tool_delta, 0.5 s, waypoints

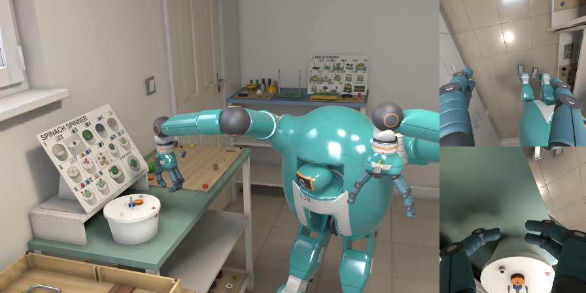R -218 667 1472, -2 100 1, 69 2 -72, 36, tips 0 -27 129, 12 26 131, -12 26 131. L 384 542 1038, 0 100 0, -84 0 54, 126, tips 0 75 145, 12 -74 147, -12 -74 147. Base. Camera 775, -2 33 94, 100 5 0

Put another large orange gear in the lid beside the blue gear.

R500497501500500500501t500500500i500500500m500500500 L499503499500500500500 B468444427
